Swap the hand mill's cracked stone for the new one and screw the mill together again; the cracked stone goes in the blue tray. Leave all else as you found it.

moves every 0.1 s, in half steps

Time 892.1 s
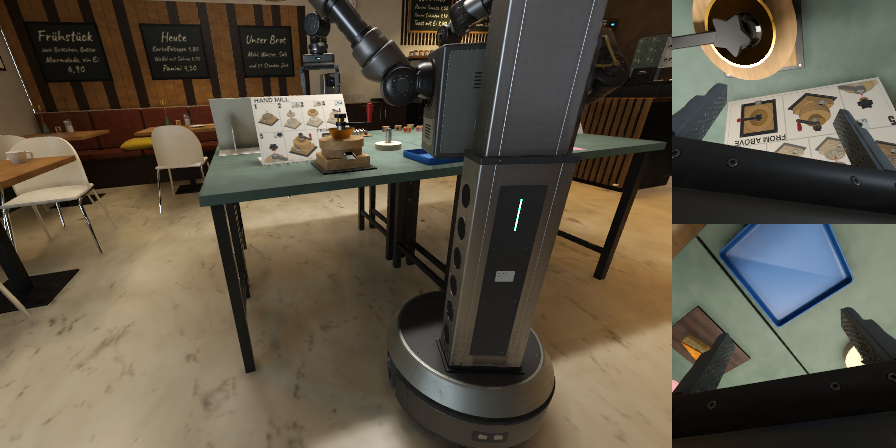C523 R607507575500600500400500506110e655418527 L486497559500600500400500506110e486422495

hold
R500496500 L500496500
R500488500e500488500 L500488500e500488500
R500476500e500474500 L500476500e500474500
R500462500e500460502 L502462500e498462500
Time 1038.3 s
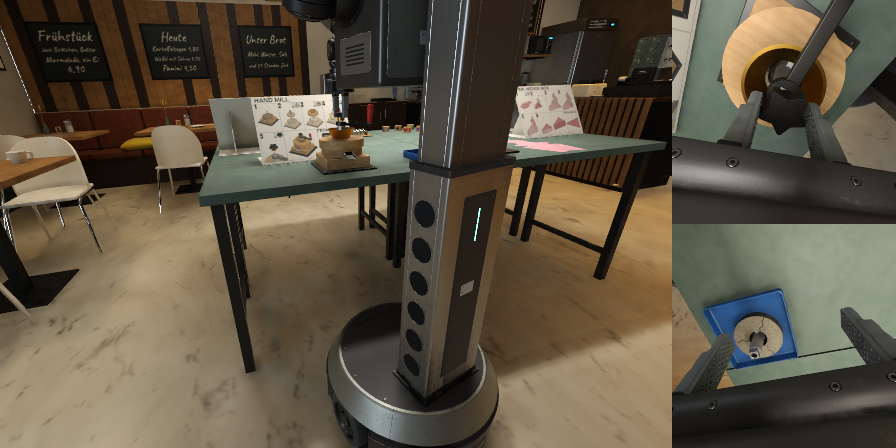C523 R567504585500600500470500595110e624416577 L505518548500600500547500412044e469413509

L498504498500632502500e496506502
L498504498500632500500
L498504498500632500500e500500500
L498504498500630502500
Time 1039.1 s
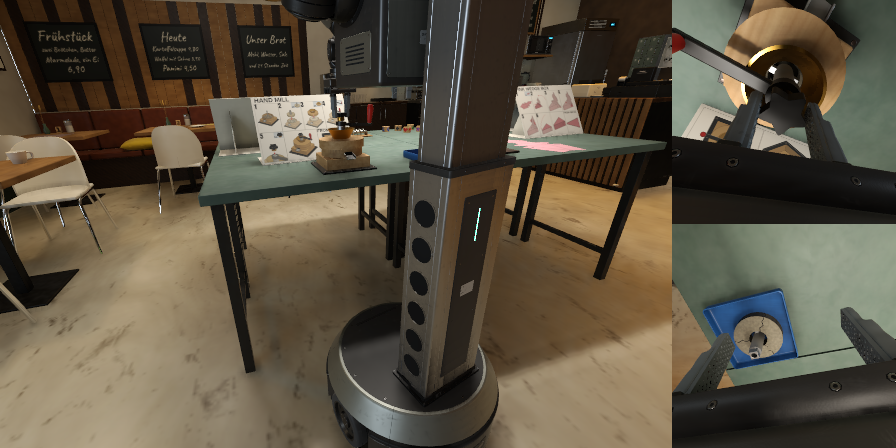C523 R567504585500600500470500595110e624416577 L505518548500600500416500445044e471411509

hold
hold
L498504498500500500513
hold
hold
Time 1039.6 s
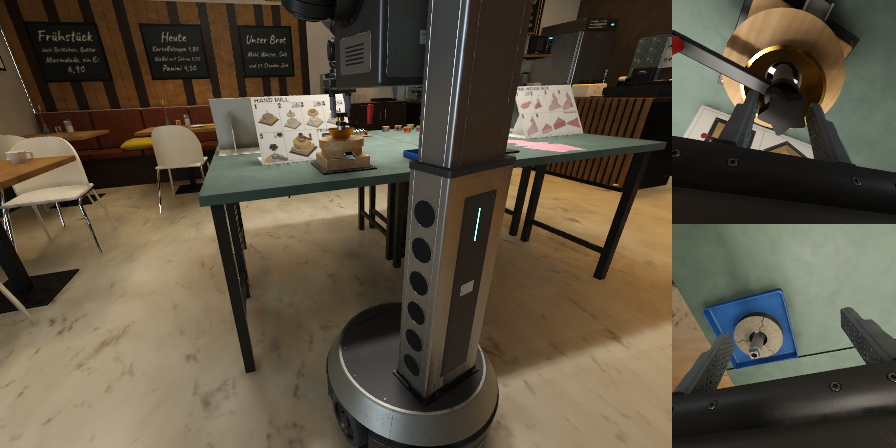C523 R567504585500600500470500595110e624416577 L505518548500600500416500446056e471411509

hold
hold
hold
L500498500502474500500
L500498502502428500500
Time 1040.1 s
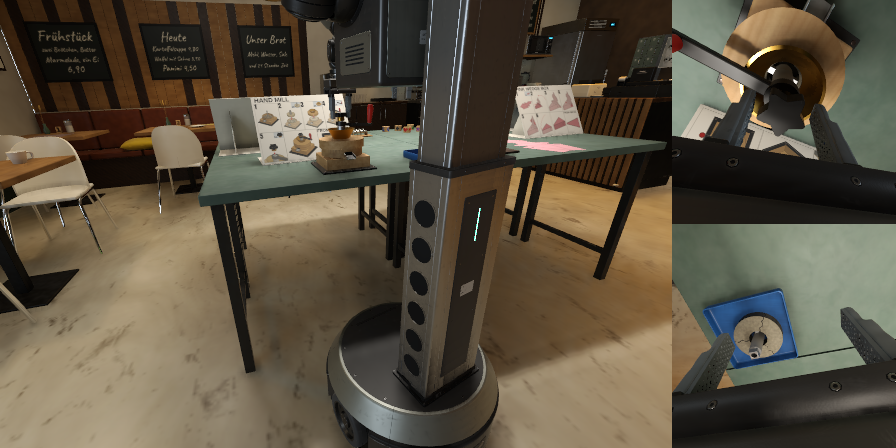C523 R567504585500600500470500595110e624416577 L505518548500600500419500442057e470412509

L500500502500390500500
L498500500500374500500
L500500500500372500500
L500500500500372500500
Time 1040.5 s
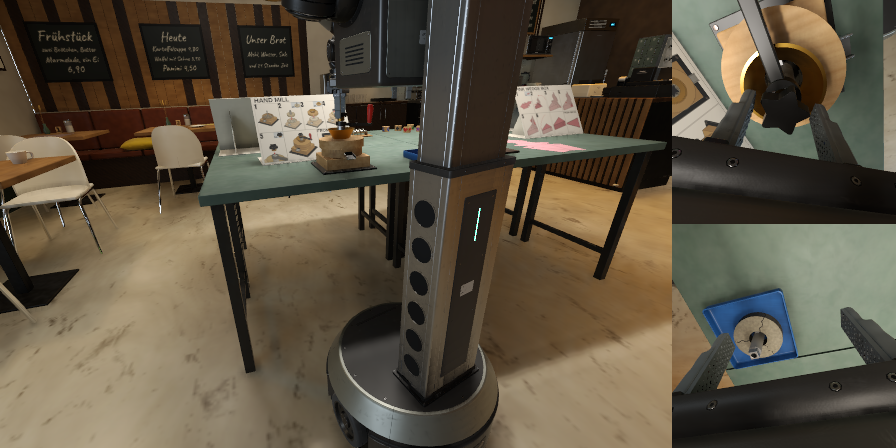C523 R567504585500600500470500595110e624416577 L504518548500600500485500401057e466417510

L500500500500372500500
L500500498500372500500
L500500500502374500500
L500500500502372500500
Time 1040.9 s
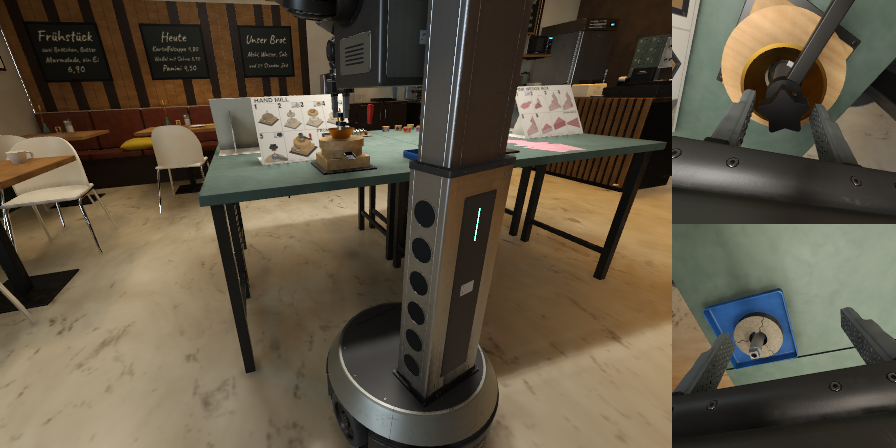C523 R567504585500600500470500595110e624416577 L504518548500600500566500425057e462423511

L500500500500372500500e488524503
L500500500500372498500e492516501
L500500500500372500500e498504500
L500500498500374500500e500502500
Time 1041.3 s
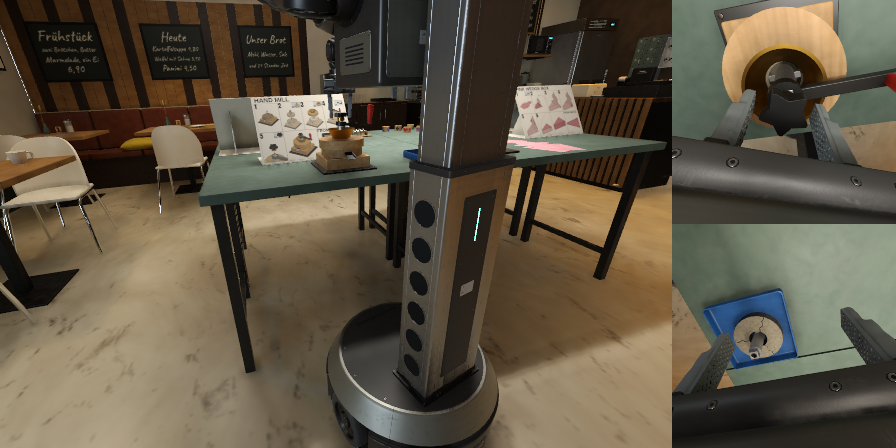C523 R567504585500600500470500595110e624416577 L504518548500600500600500502057e460427512

L500500498500374500500e502498500
L500500498500372500500
L500500500500372500500e500500500
L500500500500372500500e500500500
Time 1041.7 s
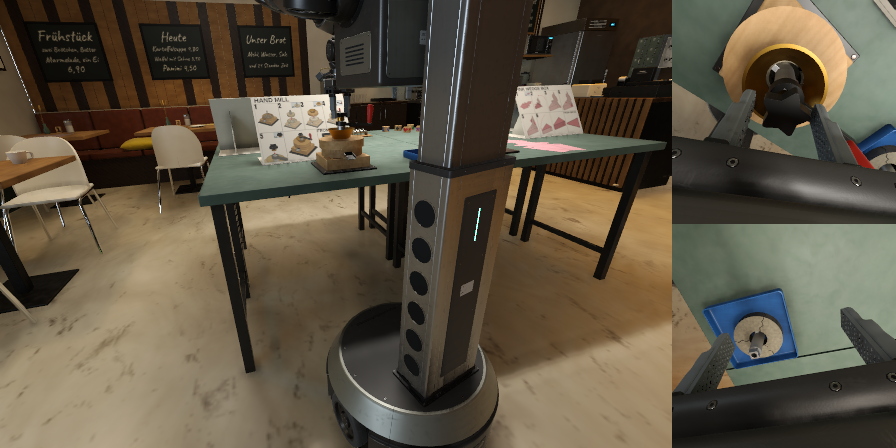C523 R567504585500600500470500595110e624416577 L505518548500600500563500577057e460427512

L500500500500372500500e506492500
L500500498500372500500
L500500500500372500500e502496500
L500500500500372500500e500500500
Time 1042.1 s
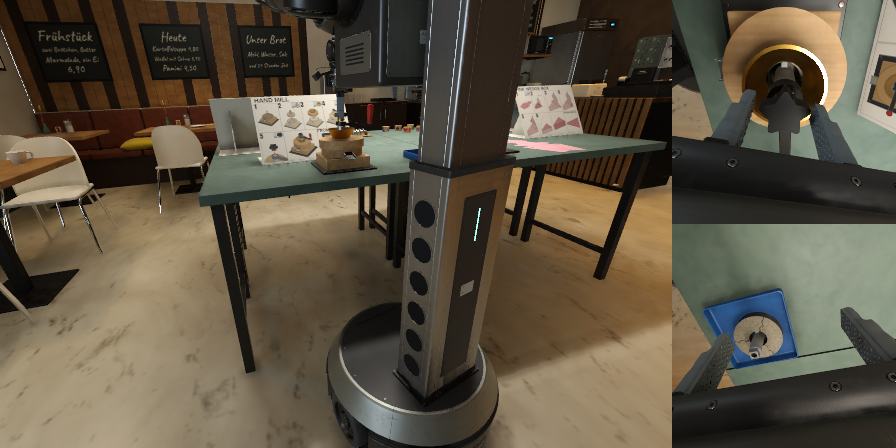C523 R567504585500600500470500595110e624416577 L505519548500600500482500598057e460427512

L500500500500372500500e502490498
L500500498500374500500
L500500500500374500500e498496498
L500500500500372500500
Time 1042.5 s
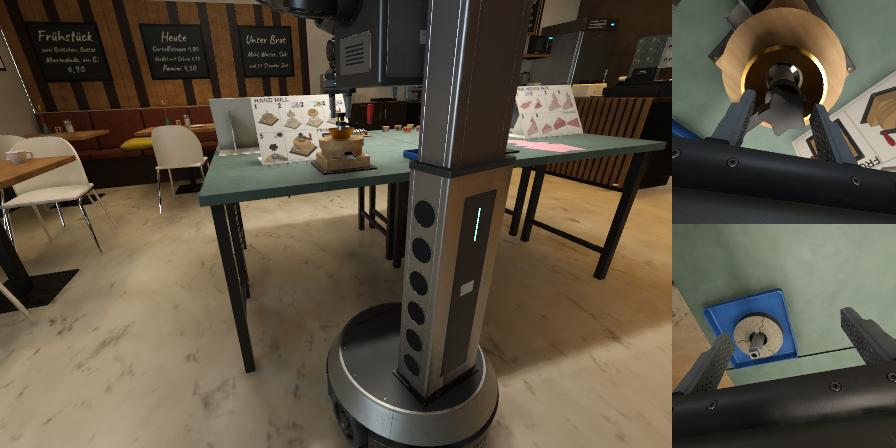C523 R567504585500600500470500595110e624416577 L505519548500600500413500550057e460427512

L500500500500398500460e496506500
L500500498500444500460
L498498500502482500460
hold
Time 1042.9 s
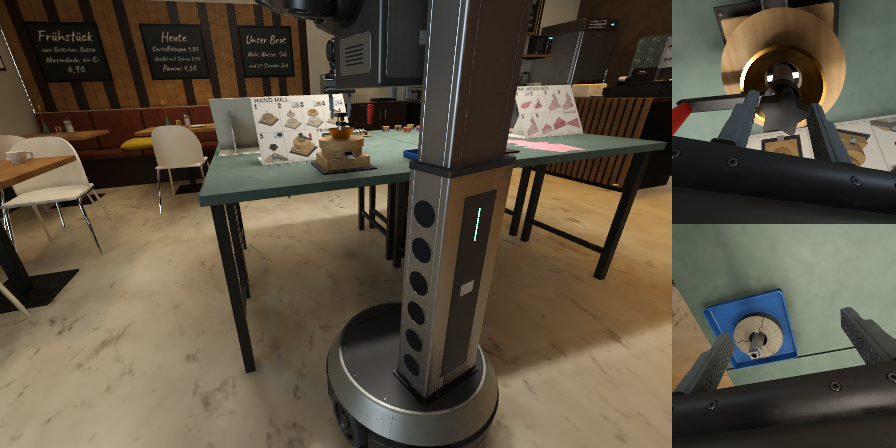C523 R567504585500600500470500595110e624416577 L505519548500600500400500505046e460428512

L498500500500500500460
L498500500500500500490
L498500500500526500490
L498500500500572500490
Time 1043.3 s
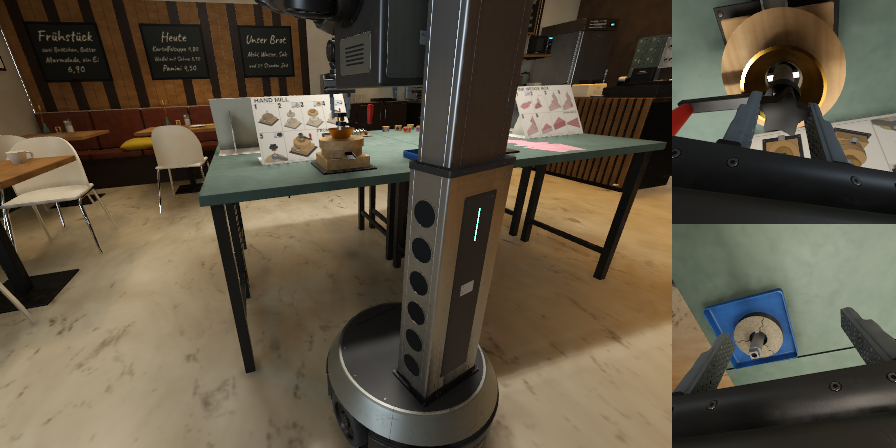C523 R567504585500600500470500595110e624416577 L505519548500600500401500511045e460428512

L498500500500610500500e510474497
L498500500500626500500
L498500500500628500500
L498500500500630500500e516468495
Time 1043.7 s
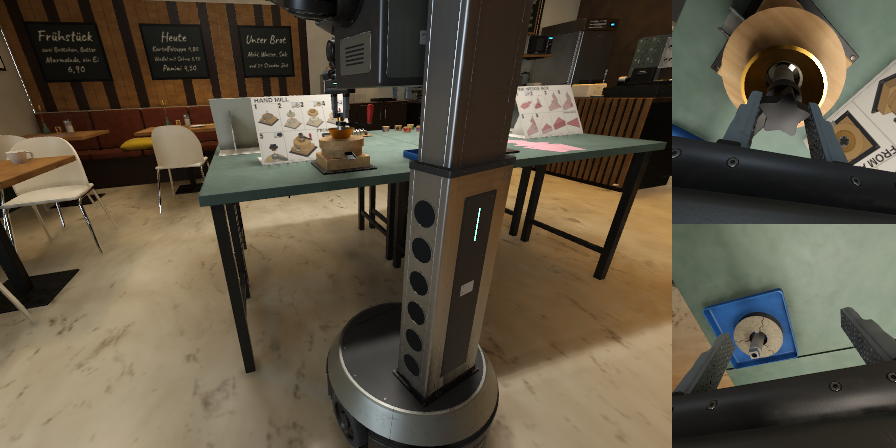C523 R567504585500600500470500595110e624416577 L505519548500600500437500578045e462423511

L500500500500630502500
L500500500500628502500
L500500500500628502500
L500500498500628502500e524468496
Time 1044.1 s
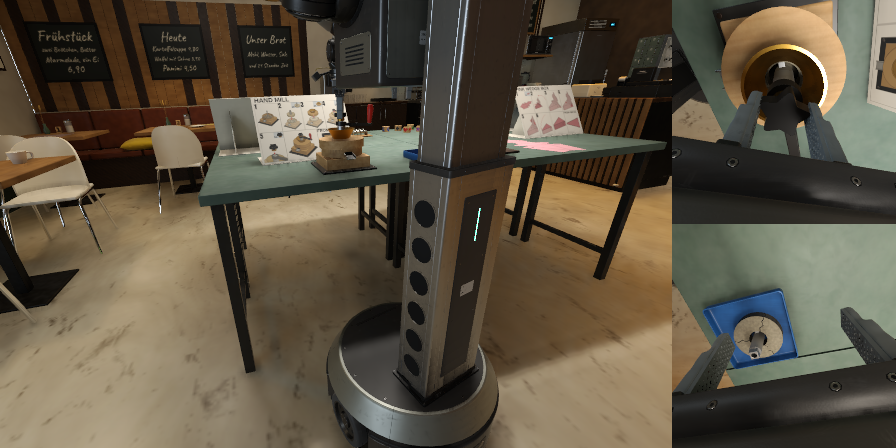C523 R567504585500600500470500595110e624416577 L505519548500600500520500598045e465417510

L500500498500628502500
L498500498500628502500e514484497
L498500498500626502500e502496498
L498500498500626502500e502498500
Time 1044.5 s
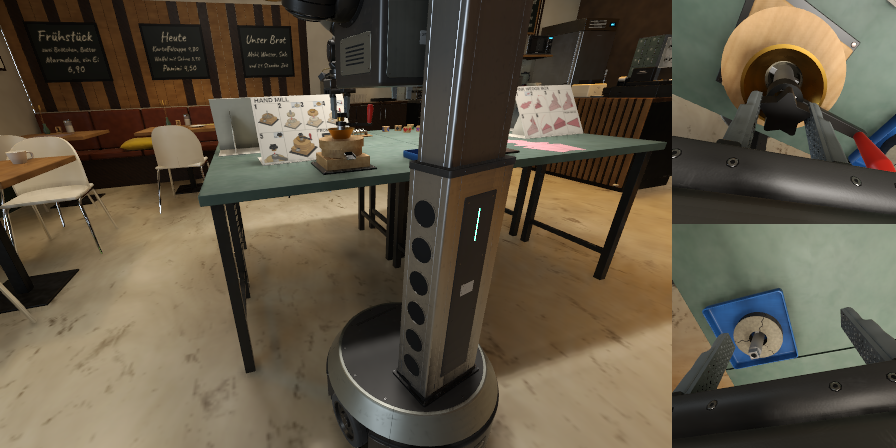C523 R567504585500600500470500595110e624416577 L505519548500600500588500548045e468414510

L498500498500628502500e500500500
R500498498 L498500498500628502500
L498500498500628502500e500500500
R498498498 L496500498500626502500e498500500
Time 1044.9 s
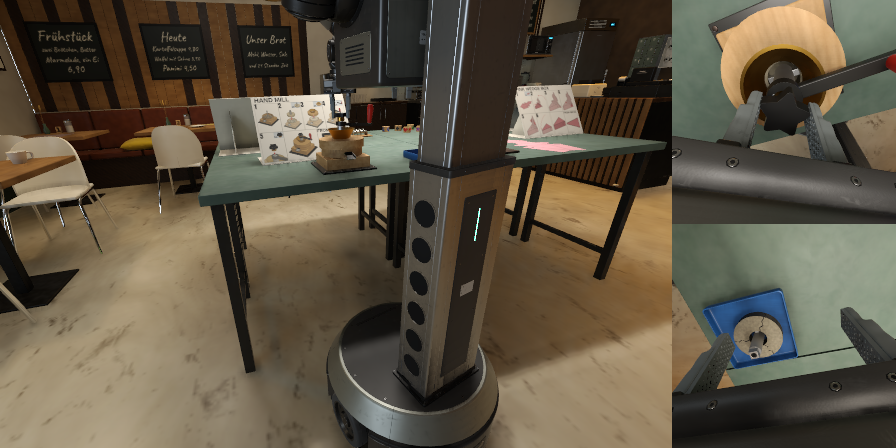C523 R567504585500600500470500595110e624415577 L505519548500600500593500465045e469413510

L496500498502628502500e498502500
L496500498502626502500e498500500
L496500498502628502500
L496500498502628502500e500500500
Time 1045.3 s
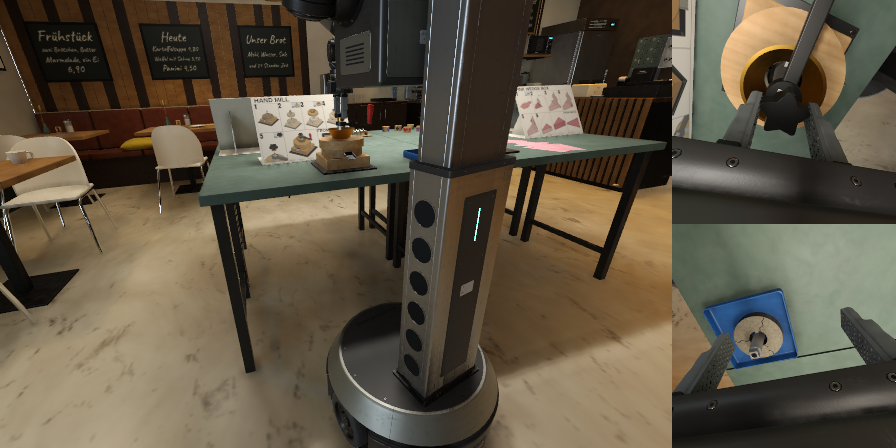C523 R567504585500600500470500595110e624415577 L505519548500600500534500406045e469414510

L496500500502628502500e500500500
L496500500502626500500e496504500
L496500500502628500500
L496500500502628500500
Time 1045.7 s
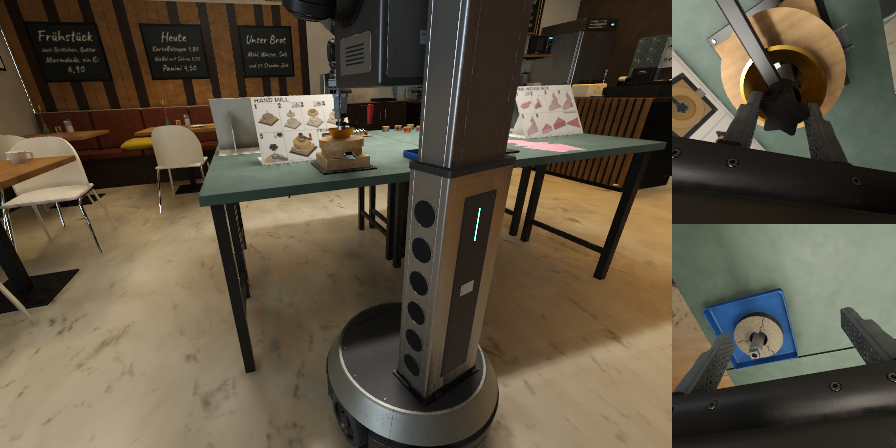C523 R567504585500600500470500595110e624416577 L505519548500600500449500414045e469413510

L496500500502602500500
R500500500 L498500500502556500500
hold
hold
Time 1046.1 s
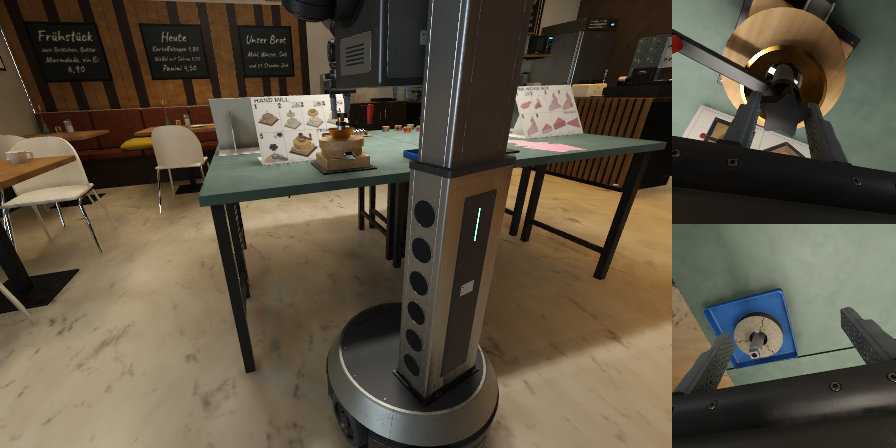C523 R567504585500600500470500595110e624416577 L505519548500600500416500446045e472411509

hold
L498500500500500500513
hold
hold
hold
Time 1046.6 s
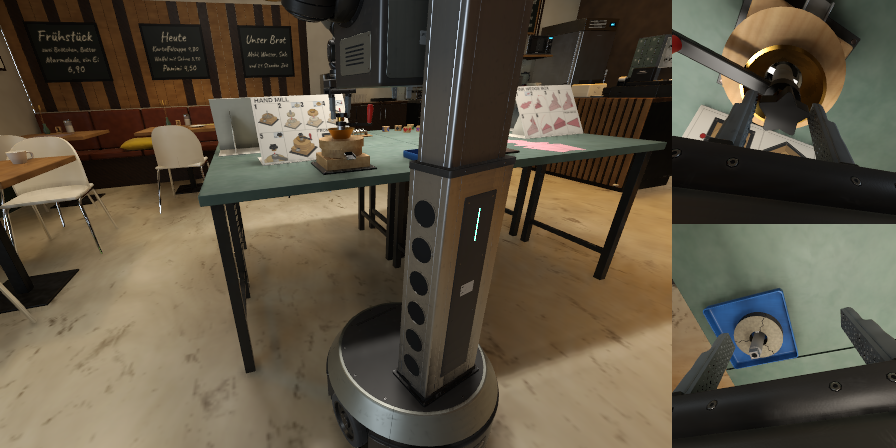C523 R567504585500600500470500595110e624416577 L505519548500600500416500446058e471411509

hold
hold
L500500500500474500500
L500500500500428500500
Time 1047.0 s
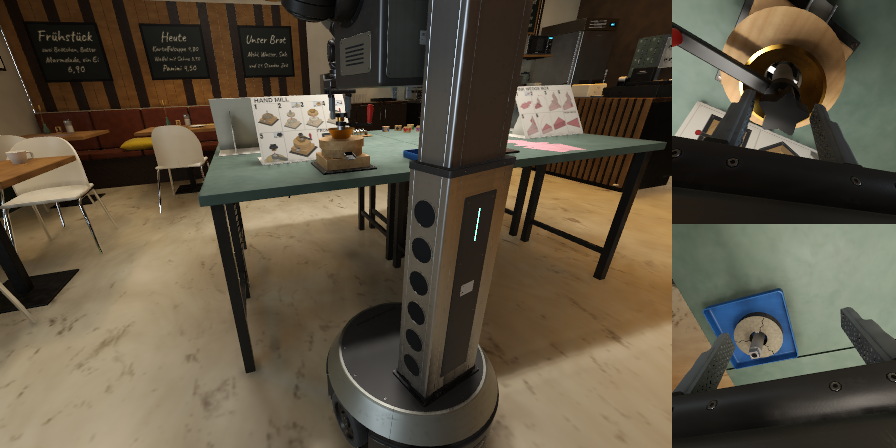C523 R567504585500600500470500595110e624416577 L505519548500600500423500437058e471411509

L500500500502390500500
L500500500502374500500
L500500500500372500500
L500498500500372500500
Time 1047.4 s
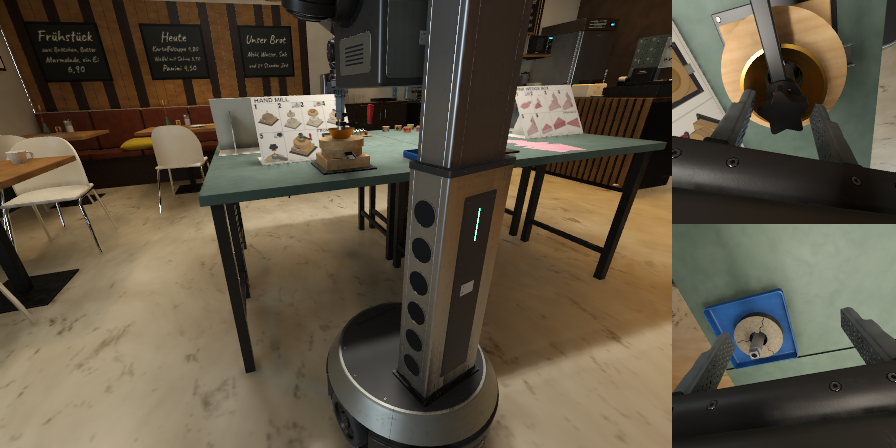C523 R567504585500600500470500595110e624416577 L505519548500600500496500400058e467416510

L500500500500372500500
L500500498500372500500
L498500498500374500500
L498500500502374500500
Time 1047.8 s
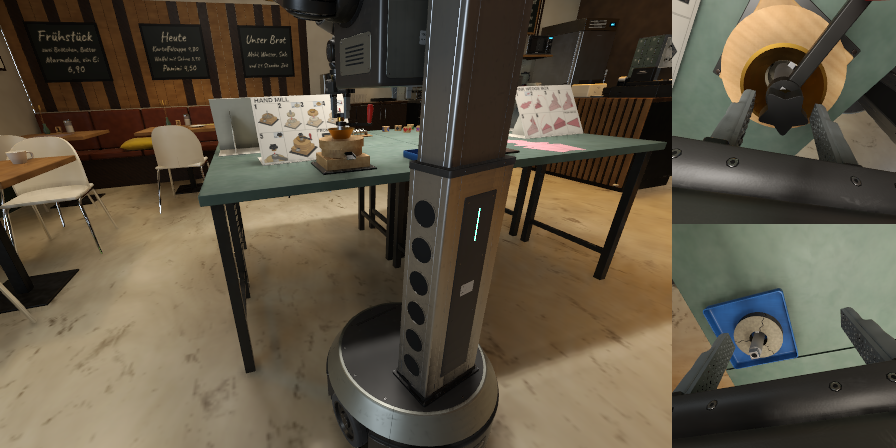C523 R567504585500600500470500595110e624416577 L504519548500600500574500432058e463422511

L500500500502374500500e488524503
L500500500500374500500
L500500500500372500500e494514502
L500500500500372500500e500508502
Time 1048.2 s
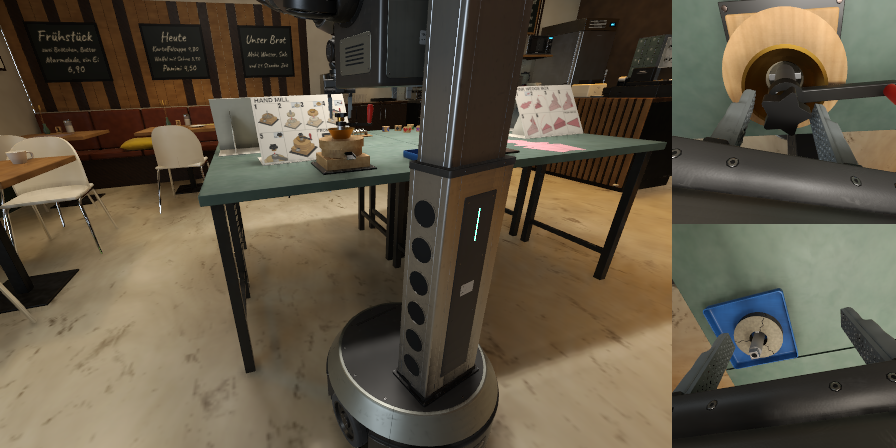C523 R567504585500600500470500595110e624416577 L504519548500600500599500512058e460427512

L500500498500372500500e500498500
L500500498500374500500e500500500
L500500500500372500500e500498500
L500500500500372500500e500500500
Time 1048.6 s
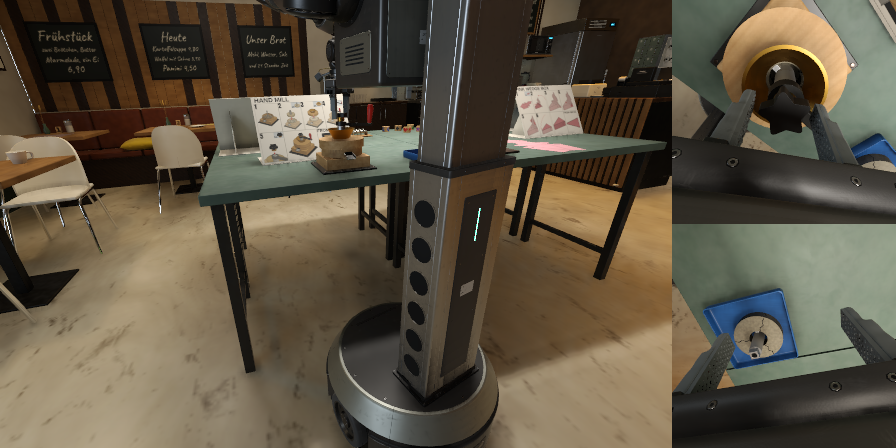C523 R567504585500600500470500595110e624416577 L504519548500600500555500584058e461427512

L500500500502372500500e502498500
L500500498500372500500e500500500
L500500500500372500500e502498500
L500500500500374498500e500500500
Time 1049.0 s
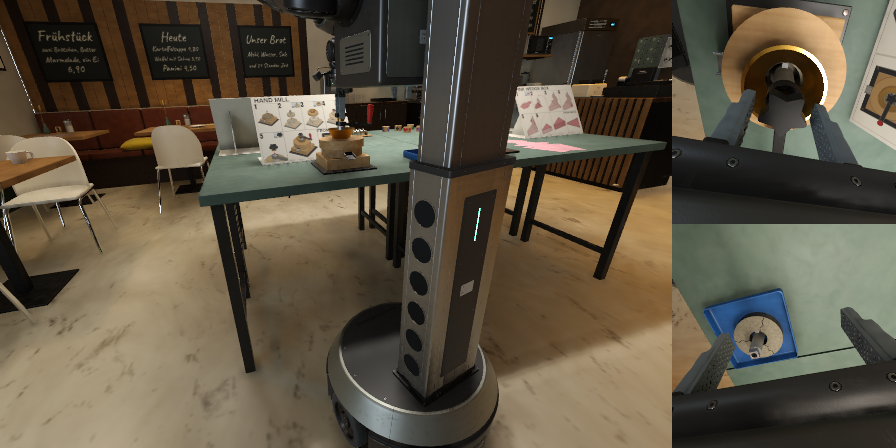C523 R567504585500600500470500595110e624415577 L504519548500600500472500596058e461427512

L500500500500372500500e498504500
L500498500500372500500e500500500
L500500500500372500500
L500500498502372500500e500500500
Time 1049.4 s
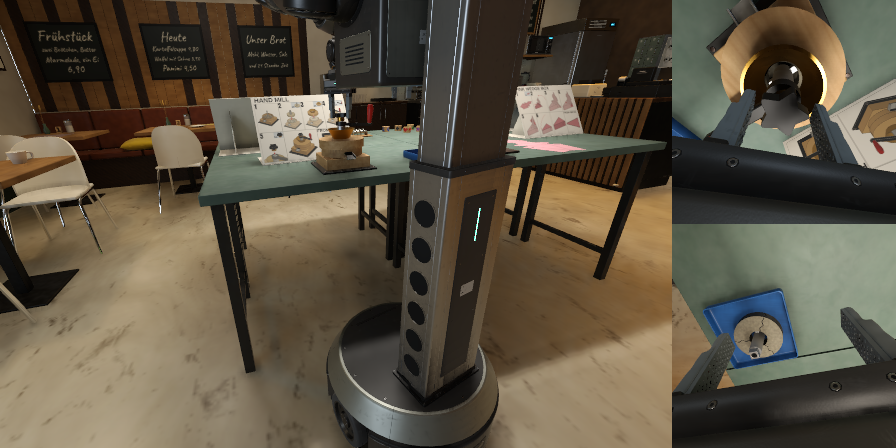C523 R567504585500600500470500595110e624415577 L505519548500600500409500540058e460428512

L500500498500398500460
L500498500500444500460e500492498
L500500500500482498460
hold
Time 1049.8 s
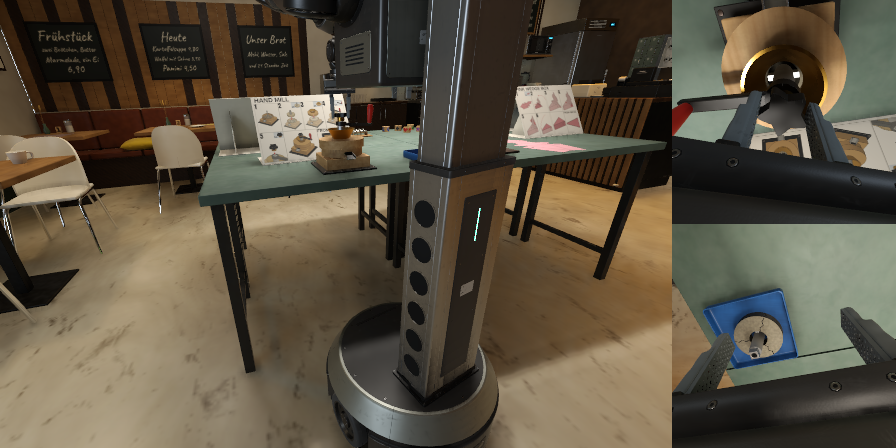C523 R567504585500600500470500595110e624416577 L505519548500600500400500506045e460427512

L498500500500500500460
L498500500500500500490
L498500500500526500490
L498500498500572500490
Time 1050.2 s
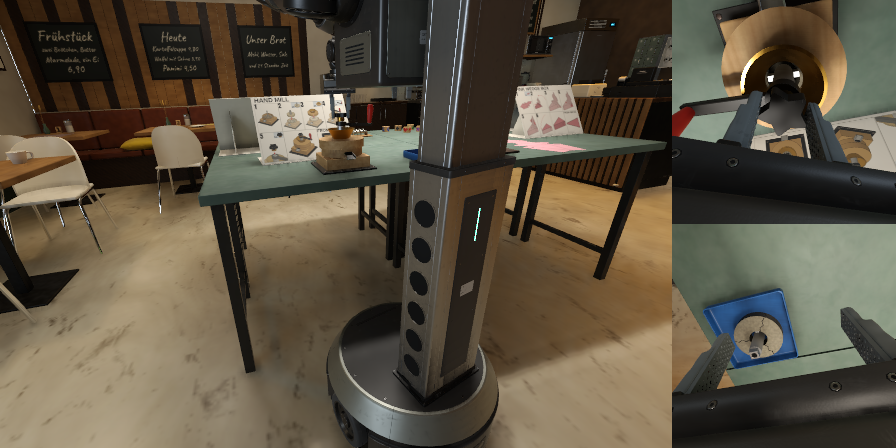C523 R567504585500600500470500595110e624416577 L505519548500600500401500516045e460427512

L498500498500610500500e510474497
L498500498500628500500
L498500500500628502500
L498500500500628502500e518468495
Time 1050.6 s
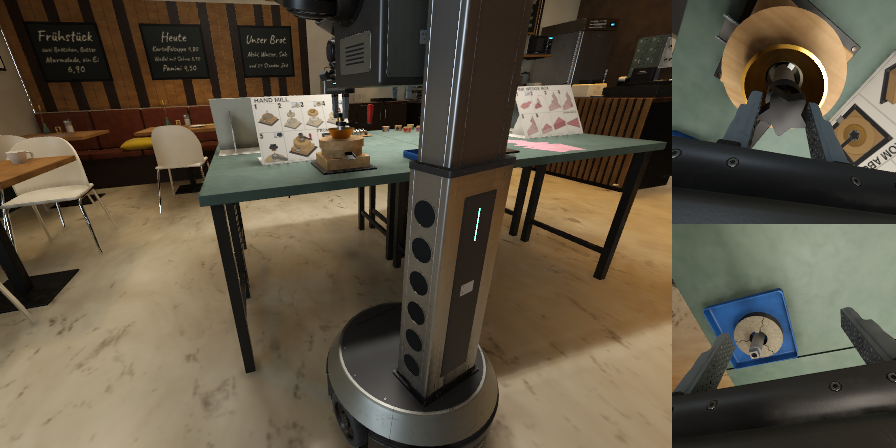C523 R567504585500600500470500595110e624415577 L505519548500600500446500584045e462422511

L498500500500628502500
L498500500500628502500
L498500500500628502500e523468494
L498500500500630502500
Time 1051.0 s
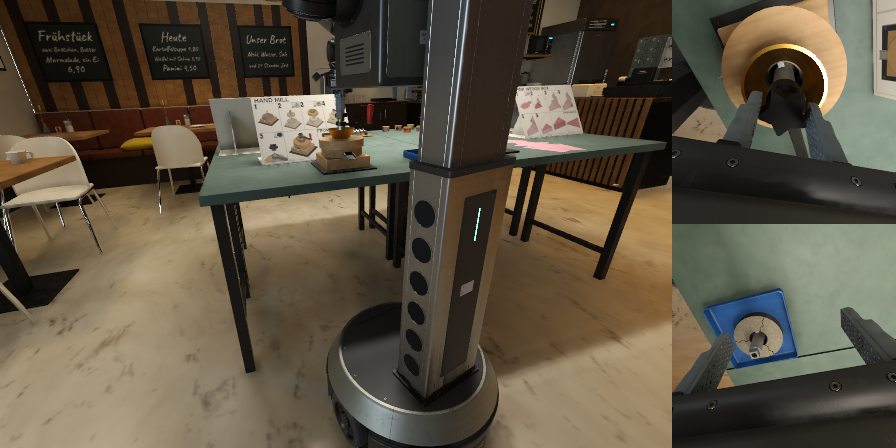C523 R567504585500600500470500595110e624416577 L505519548500600500530500595045e466417510

L498500500500630502500e516480497
L498500500500628502500
L498500500500626502500e502498500
L498500500502628502500
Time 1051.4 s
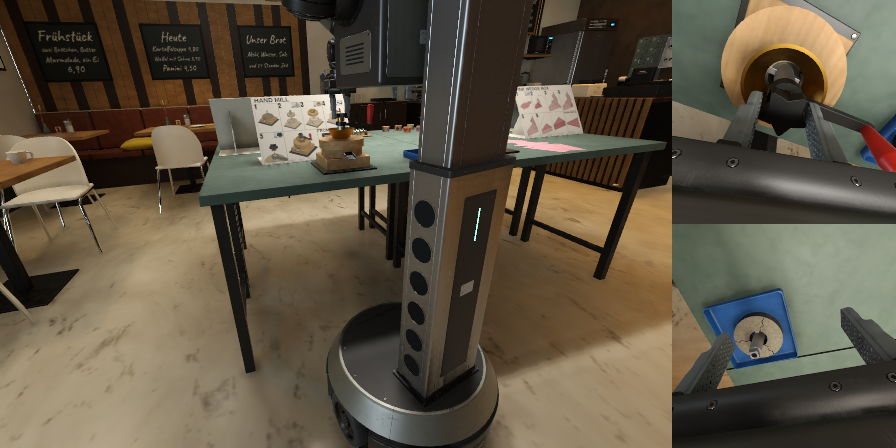C523 R567504585500600500470500595110e624415577 L505519548500600500592500539045e469414510

L498500500500628500500e500502500
L498500500500628502500e500502500
L498500500502628502500
L498500500500628500500e500500500
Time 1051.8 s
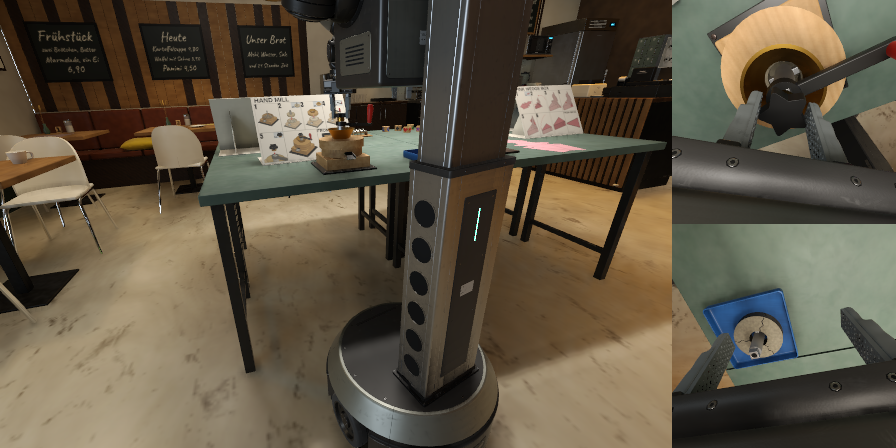C523 R567504585500600500470500595110e624416577 L505519548500600500589500454045e469414510

L498500500500628500500e500500500
L498500500500626500500e498504502
L498500500500628502500e500500500
L498500500502628500500e502498500
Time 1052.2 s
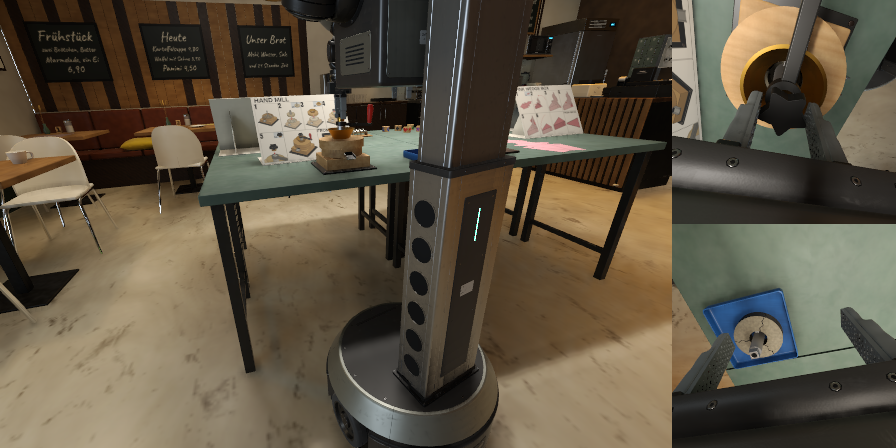C523 R567504585500600500470500595110e624416577 L505519548500600500523500403045e468414510

L498500500500628500500e500500500
L498500500500628502500
L498500500500628500500
L498500500500628500500
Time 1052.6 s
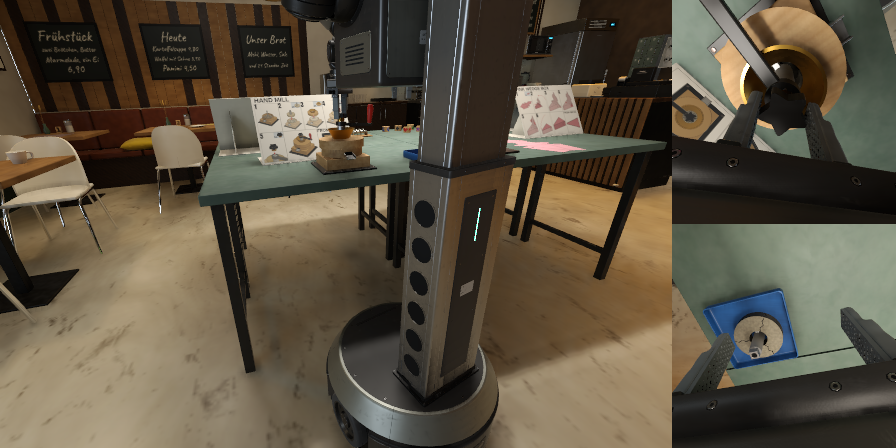C523 R567504585500600500470500595110e624416577 L505519548500600500441500420045e470412510

L498500500502602500500
L498500500502558500500
hold
hold
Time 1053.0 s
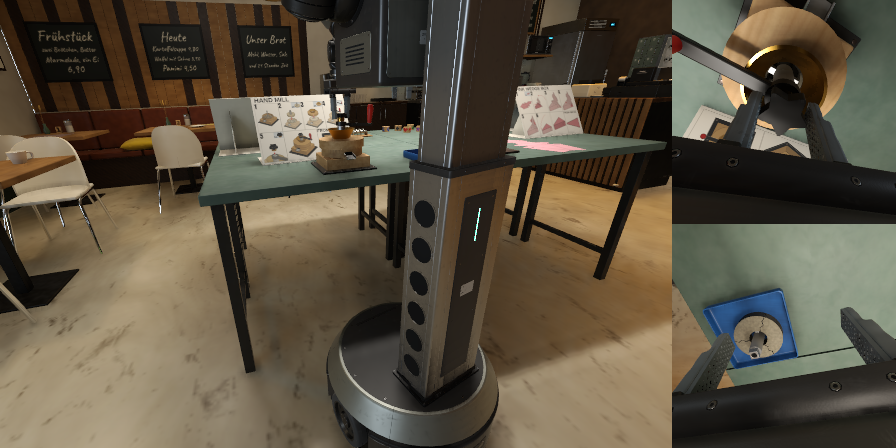C523 R567504585500600500470500595110e624416577 L505519548500600500416500446045e473410509

hold
L498500500500498500513
hold
hold
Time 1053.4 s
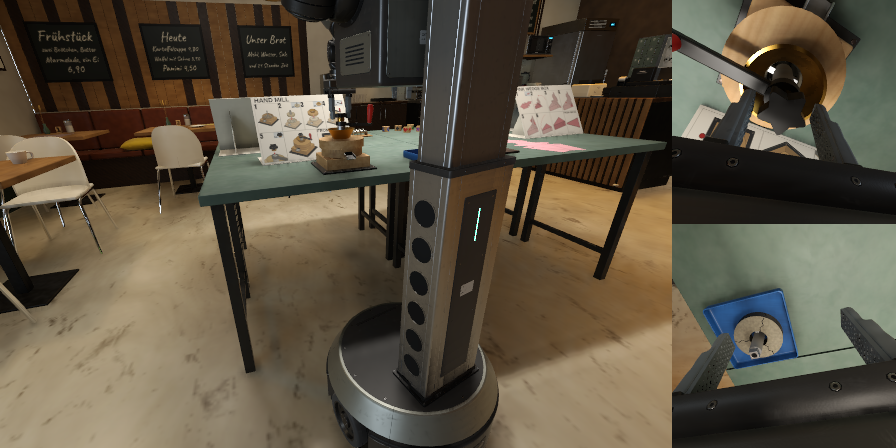C523 R567504585500600500470500595110e624416577 L504519548500600500416500445058e473410509

L500500498502500500500
L502500498502492500500
L502500500500452500500
L500500500500408500500
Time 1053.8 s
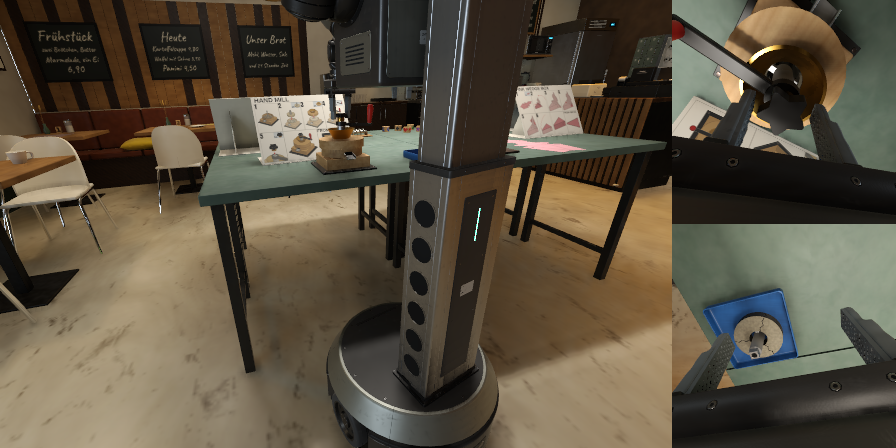C523 R567504585500600500470500595110e624416577 L505519548500600500429500430058e472410509

L498500500500380500500
L498500500500372500500
L500500500500372500500
L502500500502372500500
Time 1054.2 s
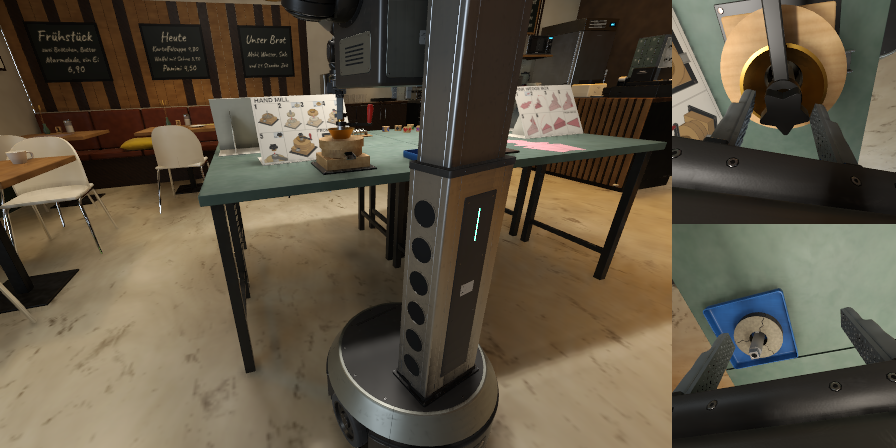C523 R567504585500600500470500595110e624416577 L504519548500600500506500400058e467416510

L502500500502372500500
L500500500500372500500
L500500500500372498500
L500500498500372500500
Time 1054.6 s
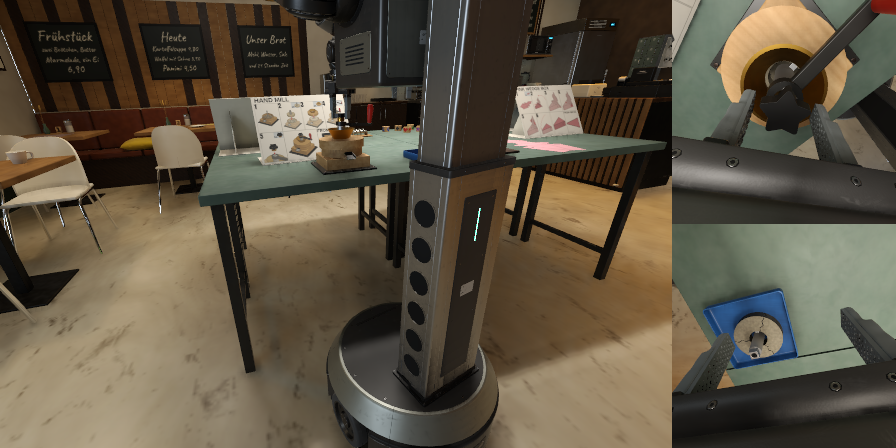C523 R567504585500600500470500595110e624416577 L505519548500600500581500441058e463422511

L500500500502372500500
L500500500500374500500e490524503
L500500500500372500500e494514502
L500500500500374500500e498502500
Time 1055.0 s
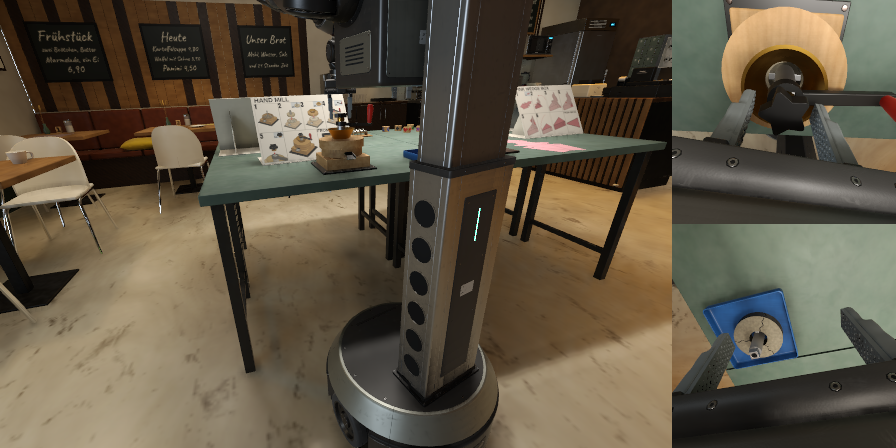C523 R567504585500600500470500595110e624416577 L504519548500600500597500523058e461427512

L500500498500374500500e500500500
L500500498500374500500e500500500
L500500498500372500500e496504500
L500500500500372500500e500500500
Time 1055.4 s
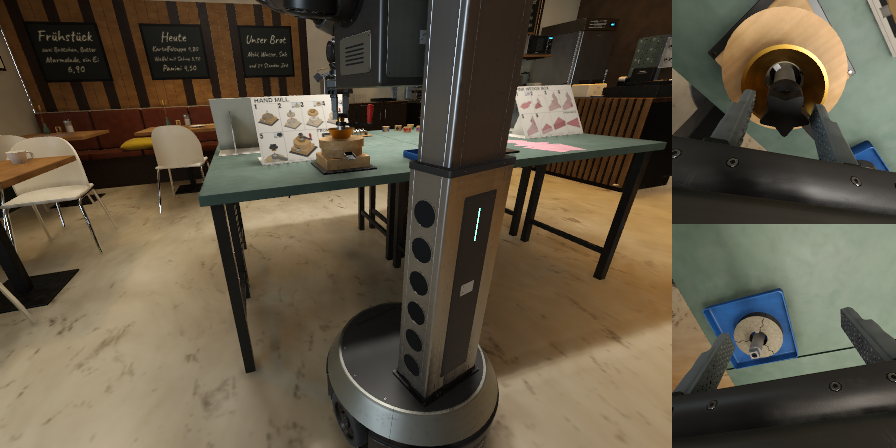C523 R567504585500600500470500595110e624416577 L505519548500600500546500589058e460427512

L500500500500372500500e500502500
L500500500500372500500e504496500
L500500500500372500500e498502500
L500500500500372500500e502496500
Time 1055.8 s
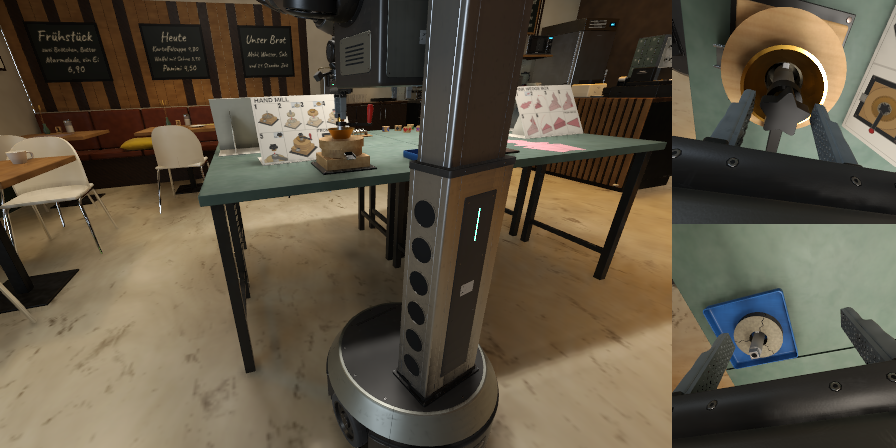C523 R567504585500600500470500595110e624415577 L505519548500600500462500592058e461427512

L500500498500372500500e498502500
L500500500500372500500e502498500
L500500500500372500500
L500500500500380500460e494514502
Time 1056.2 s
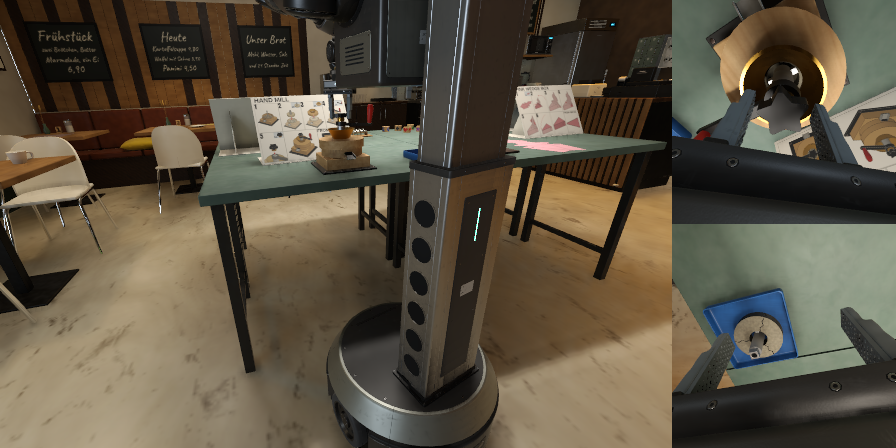C523 R567504585500600500470500595110e624416577 L505519548500600500405500531058e461428512

L500500498500420500460
L498498500502464500460
L500500500500494500460
L498500500500500500490
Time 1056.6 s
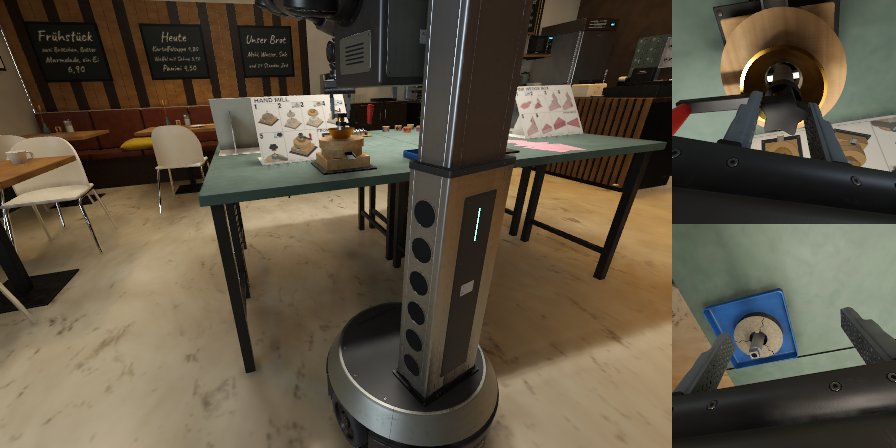C523 R567504585500600500470500595110e624415577 L505519548500600500400500506044e460430512

L498500500500502500490
L498500500500508500490
L498500500500548500500
L498500500500594500500
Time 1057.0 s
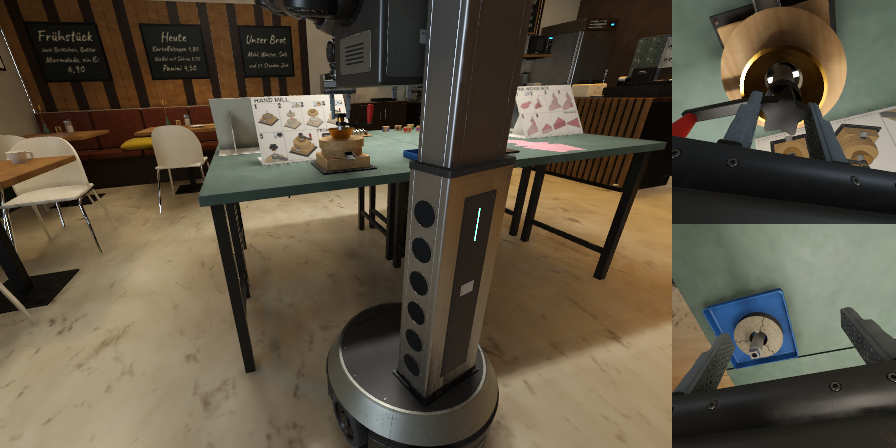C523 R567504585500600500470500595110e624415577 L505519548500600500403500525044e460429512

L500500500500622500500e508468495
L500500500500628500500
L500500500500628500500
L500500500500628500500e514470495
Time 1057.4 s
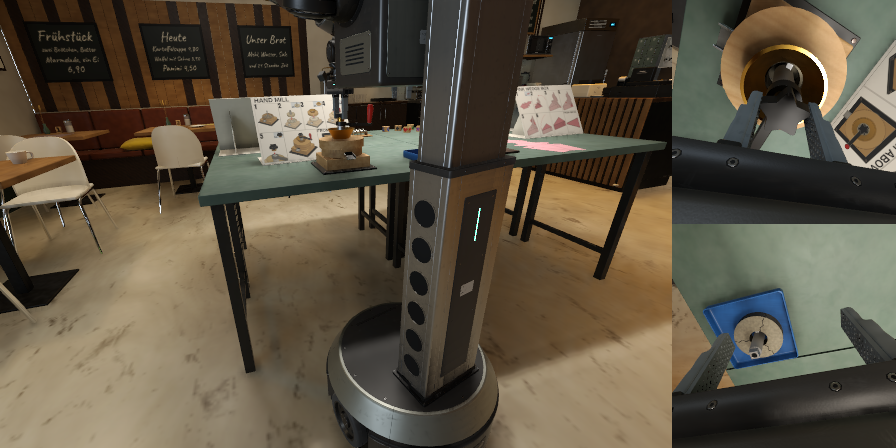C523 R567504585500600500470500595110e624415577 L505519548500600500456500590044e462424511

L498500500500628500500
L498500498500628500500
L498500498500628502500e520468496
L498500498500628502500
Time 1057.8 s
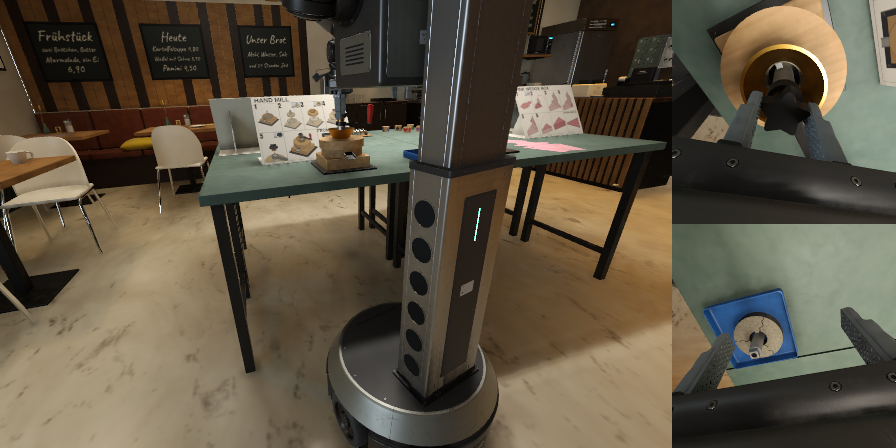C523 R567504585500600500470500595110e624415577 L505519548500600500541500591044e465418511

L498500498500626502500
L498500498500628502500e512486497
L498500498500628502500e506494498
L498500498500628502500e504498500
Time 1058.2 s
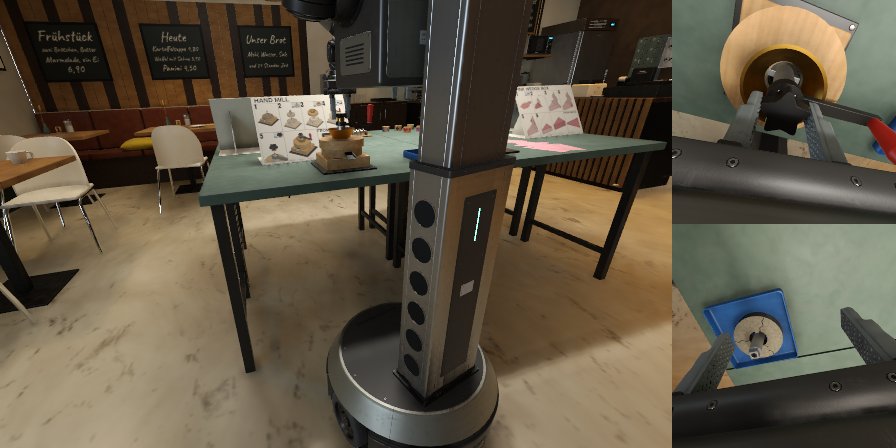C523 R567504585500600500470500595110e624416577 L505519548500600500596500528044e468415510

L498500498500626502500e502500500
L498500498500628502500
L498500498500628502500e500502500
L498500500500630502500
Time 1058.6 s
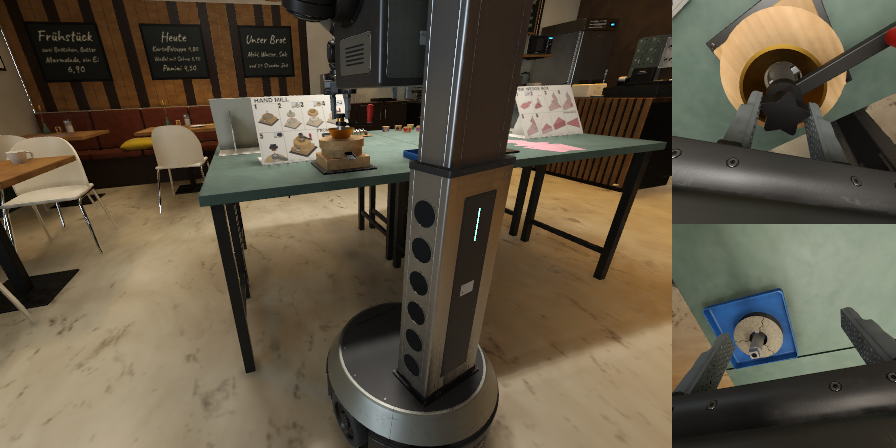C523 R567504585500600500470500595110e624416577 L505519548500600500583500445044e468414510

L498500500502628502500e498504502
L498500500502628502500
L498500500502626502500e500500500
L498500500502626500500e496502500
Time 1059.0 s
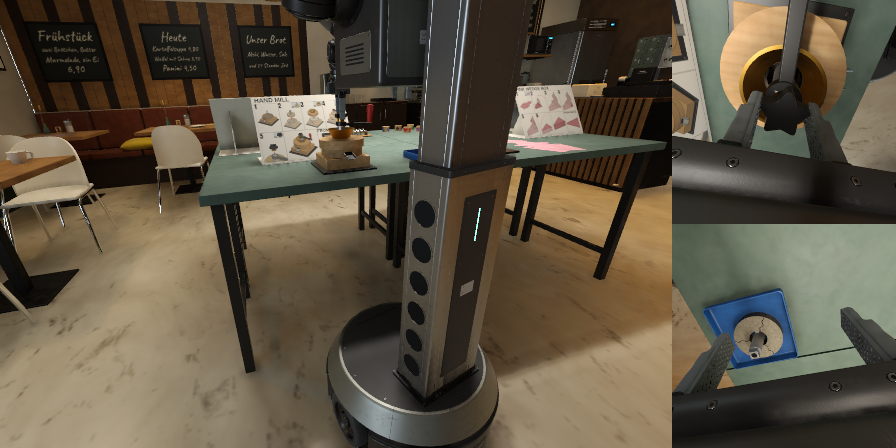C523 R567504585500600500470500595110e624416577 L505519548500600500512500401044e469414510

L498500500502626500500e498500500
L498500500502628500500e500500500
L498500500502630500500
L498500500502620500500
